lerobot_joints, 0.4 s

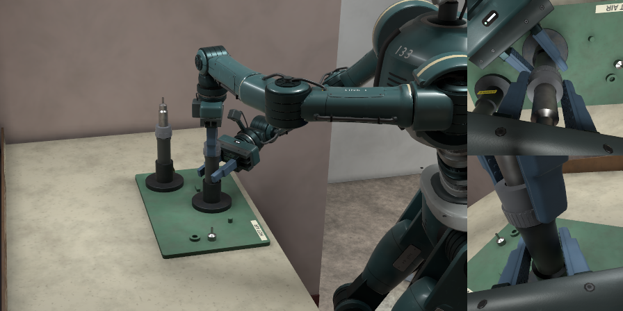R joints 30 42 -57 102 -130 11 -3, 518 -54 94, 63 74 -25, 76 -65 0, 34. L joints 87 -2 -89 61 -93 90 -118, 512 -62 159, 0 0 -100, 2 100 0, 39. Torso joints 410. Base. Camera 446 1577 895, 1 -91 -42, -100 -2 2
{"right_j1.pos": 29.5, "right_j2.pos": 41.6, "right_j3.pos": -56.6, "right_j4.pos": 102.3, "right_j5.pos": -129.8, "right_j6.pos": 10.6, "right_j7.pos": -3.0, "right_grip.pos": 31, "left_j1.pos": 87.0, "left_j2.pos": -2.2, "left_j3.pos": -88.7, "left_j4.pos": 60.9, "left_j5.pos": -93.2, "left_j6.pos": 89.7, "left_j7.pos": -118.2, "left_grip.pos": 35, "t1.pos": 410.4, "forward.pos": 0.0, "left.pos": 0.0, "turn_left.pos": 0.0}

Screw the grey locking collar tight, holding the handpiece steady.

{"right_j1.pos": 30.8, "right_j2.pos": 42.2, "right_j3.pos": -58.2, "right_j4.pos": 102.1, "right_j5.pos": -128.5, "right_j6.pos": 9.7, "right_j7.pos": -3.4, "right_grip.pos": 1, "left_j1.pos": 87.0, "left_j2.pos": -2.2, "left_j3.pos": -88.7, "left_j4.pos": 61.0, "left_j5.pos": -93.2, "left_j6.pos": 89.7, "left_j7.pos": -119.2, "left_grip.pos": 53, "t1.pos": 410.4, "forward.pos": 0.0, "left.pos": 0.0, "turn_left.pos": 0.0}
